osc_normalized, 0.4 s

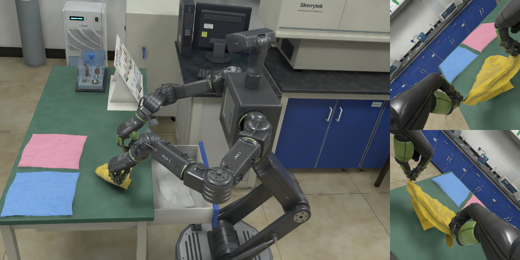R 504 27 932, -1 0 -100, 98 21 -1, 0, tips 17 45 122, 23 55 126, 5 49 122, -10 43 56, -22 42 51. L 530 222 933, 1 0 -100, -98 20 -1, 0, tips 14 -41 124, 26 -46 124, 7 -47 126, -10 -43 56, -22 -42 51. Base. Camera 486 1371 1918, -15 -82 -55, -99 12 9

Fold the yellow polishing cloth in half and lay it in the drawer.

[0.001, -0.005, 0.009, 0.000, 0.000, -0.005, 1.00, 0.000, 0.000, 0.000, 0.000, 0.000, 0.000, 0.000, 0.000, 0.000, 0.000, 0.000, 0.000, 0.000, 0.000, 0.000, -0.003, -0.001, 0.011, 0.000, 0.000, 0.000, 1.00, 0.000, 0.000, 0.000, 0.000, 0.000, 0.000, 0.000, 0.000, 0.000, 0.000, 0.000, 0.000, 0.000, 0.000, 0.000, 0.000, 0.000, 0.000]
